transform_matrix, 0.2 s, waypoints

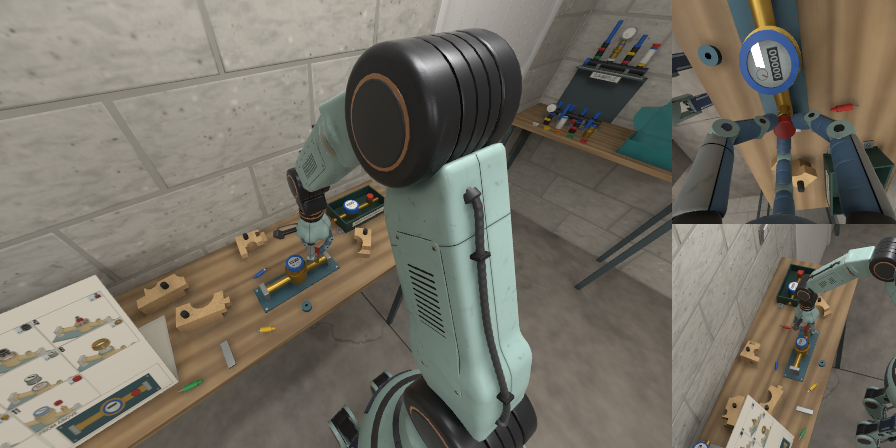R 419 -35 91, 0 0 -100, 74 -67 1, 17, tips 0 -16 145, 14 9 145, -14 8 145. Base. Camera 38 164 655, 56 -40 -73, -58 -81 0
matrix: 0.670 0.742 0.004 0.419 0.742 -0.670 -0.004 -0.035 -0.001 0.006 -1.000 0.091; gripper: 0.017; thumb: 0.000 -0.016 0.145; index: 0.014 0.009 0.145; middle: -0.014 0.008 0.145
base: 0.000 0.000 0.000

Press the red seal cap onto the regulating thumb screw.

matrix: 0.670 0.742 0.005 0.418 0.742 -0.670 -0.001 -0.036 0.003 0.004 -1.000 0.090; gripper: 0.030; thumb: 0.000 0.016 0.123; index: -0.023 -0.013 0.109; middle: 0.024 -0.014 0.109
